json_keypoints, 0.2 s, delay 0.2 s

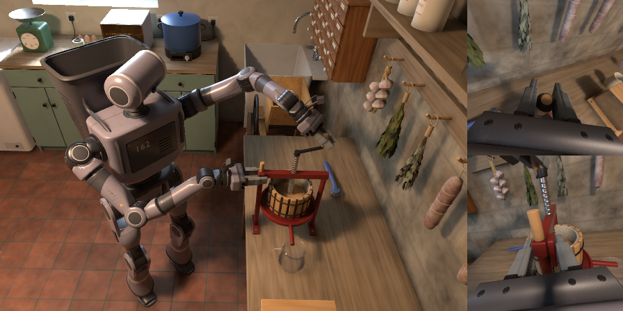R 536 205 299, 57 82 -7, 82 -57 0, 38. L 681 383 445, 84 19 -50, 22 -97 0, 28. Camera 1098 -531 1195, -52 54 -66, 70 71 3
{"right": {"points": [467.3, 107.3, 307.3, 512.4, 221.9, 298.6, 559.9, 188.6, 298.8]}, "left": {"points": [579.8, 360.1, 505.5, 686.5, 360.0, 445.5, 675.7, 406.8, 445.5]}}

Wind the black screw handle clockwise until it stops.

{"right": {"points": [468.1, 107.0, 307.1, 528.8, 210.7, 298.6, 545.2, 199.2, 298.7]}, "left": {"points": [644.5, 288.1, 502.4, 750.3, 291.5, 442.0, 740.5, 332.6, 442.0]}}
